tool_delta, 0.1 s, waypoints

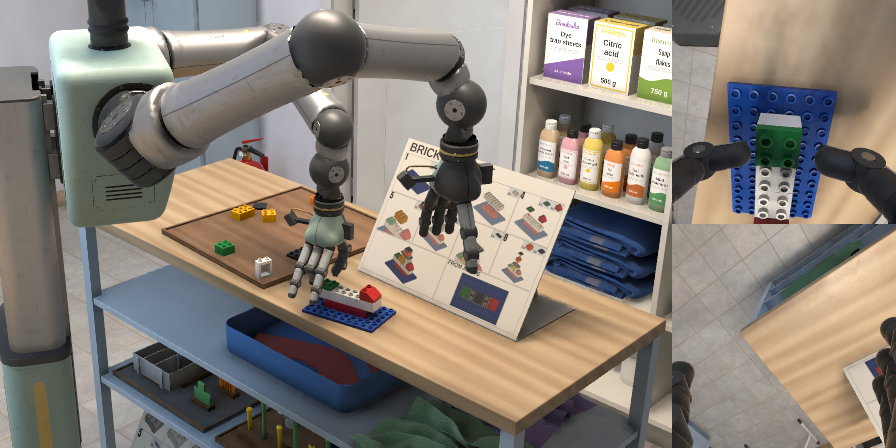R 192 692 1533, 0 100 0, -28 0 96, 126, tips 0 -75 145, 23 74 147, 0 74 147, -23 74 147. L -11 919 1858, -1 100 -2, 53 2 85, 40, tips 0 29 129, 23 -92 137, 0 -29 130, -23 -88 140. Base. Camera 1835, 0 39 92, 100 -1 0

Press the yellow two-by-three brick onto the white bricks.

R500500500500500500500 L562543489500499477503t500501500i500490492m500500500r500484488 B500500500
